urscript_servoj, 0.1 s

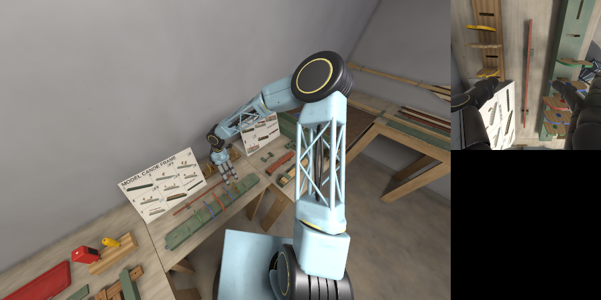R joints 2 44 45 115 -48 43 -152, 553 321 178, -1 -2 -100, -70 -72 2, 103, tips 0 -65 176, 30 123 158, 0 62 178, -30 123 158. Torso joints 652. Base. Camera 19 214 951, 66 9 -74, 13 -99 0
servoj([0.0321, 0.7701, 0.7897, 2.0007, -0.8308, 0.7486, -2.6589])
rq_move(82)
set_thumb([0.000, -0.065, 0.176])
set_index([0.030, 0.123, 0.158])
set_middle([0.000, 0.062, 0.178])
set_ring([-0.030, 0.123, 0.158])
set_torso([0.652])
set_base([0.000, 0.000, 0.0000])

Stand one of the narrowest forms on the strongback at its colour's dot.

servoj([-0.0422, 0.8392, 0.7834, 1.8580, -0.8257, 0.8107, -2.6666])
set_index([0.030, 0.126, 0.156])
set_ring([-0.030, 0.126, 0.156])
set_base([0.000, 0.000, -0.0001])
